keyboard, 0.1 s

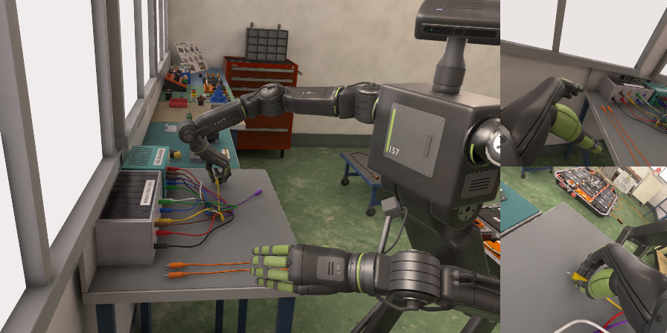R -86 578 1347, -3 99 11, 97 0 24, 7, tips 16 38 125, 22 60 124, 4 61 124, -10 40 66, -21 39 60. L 91 411 621, -34 53 77, 94 23 26, 96, tips 15 12 123, 21 -106 124, 4 -106 125, -13 -107 122, -28 -104 102. Base. Camera 602, 2 36 93, 100 -6 0

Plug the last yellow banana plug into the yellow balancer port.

R> a3 w8 i1 q1 x7
